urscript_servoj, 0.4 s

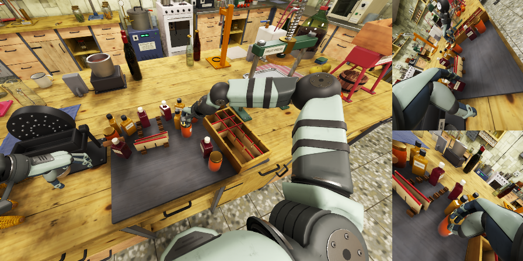R joints 117 42 59 106 43 11 -26, 561 -145 140, -1 24 -97, 100 5 0, 9, tips 13 28 104, 20 50 105, 5 50 105, -8 34 56. L joints 163 19 -22 121 -31 -28 -68, 424 248 207, 0 0 -100, -54 84 -1, 70, tips 12 2 105, 20 -80 105, 6 -81 105, -8 -34 55. Torso joints 719. Base. Head -21 50. Camera 126 -28 628, 60 -23 -77, -36 -93 0
servoj([2.0411, 0.7259, 1.0263, 1.8426, 0.7508, 0.1879, -0.4565]) # right
rq_move(225) # right
set_thumb([0.013, 0.028, 0.104]) # right
set_index([0.020, 0.050, 0.105]) # right
set_middle([0.005, 0.050, 0.105]) # right
set_ring([-0.008, 0.034, 0.056]) # right
servoj([2.8429, 0.3238, -0.3858, 2.1156, -0.5451, -0.4834, -1.1861]) # left
rq_move(34) # left
set_thumb([0.012, 0.002, 0.105]) # left
set_index([0.020, -0.080, 0.105]) # left
set_middle([0.006, -0.081, 0.105]) # left
set_ring([-0.008, -0.034, 0.055]) # left
set_torso([0.719])
set_base([0.000, 0.000, 0.0000])
set_head([-0.3702, 0.8713])

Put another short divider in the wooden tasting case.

servoj([1.9082, 0.4751, 1.1374, 1.6366, 0.7277, 0.1589, -0.3084]) # right
rq_move(226) # right
set_thumb([0.013, 0.029, 0.105]) # right
set_middle([0.005, 0.050, 0.106]) # right
servoj([2.8407, 0.3250, -0.3864, 2.1171, -0.5454, -0.4806, -1.1889]) # left
rq_move(33) # left
set_ring([-0.008, -0.034, 0.054]) # left
set_torso([0.720])
set_base([0.000, 0.000, 0.0003])
set_head([-0.3674, 0.8711])
